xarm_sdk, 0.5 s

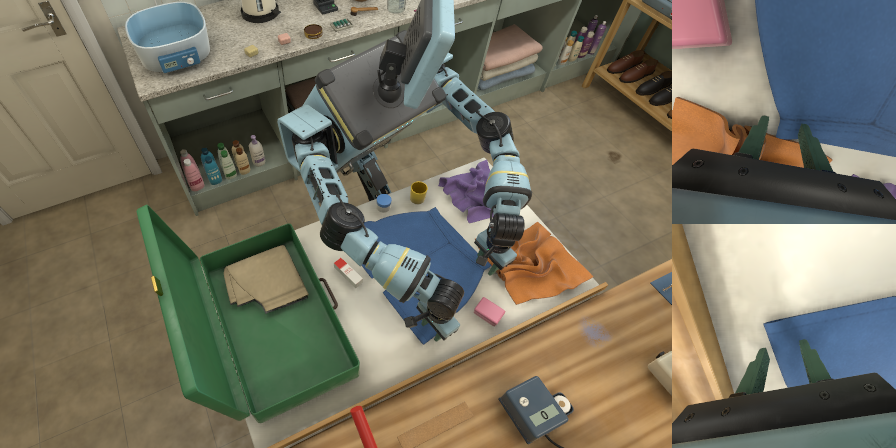R 672 -288 26, -4 1 -100, -100 6 4, 43. L 626 -15 25, -4 0 -100, -100 9 4, 42. Base. Camera 929 -781 1240, -47 34 -81, 61 79 -3
right.set_servo_cartesian([671.9, -288.1, 25.9, 177.7, 0.4, -93.6])
right.set_gripper_position(332)
left.set_servo_cartesian([626.4, -14.6, 25.4, 177.7, -0.5, -94.9])
left.set_gripper_position(324)
base.move(0.0, 0.0, 0.0)

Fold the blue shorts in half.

right.set_servo_cartesian([672.0, -288.1, 19.7, 177.8, 0.4, -93.6])
left.set_servo_cartesian([625.9, -14.3, 19.4, 177.7, -0.5, -94.9])
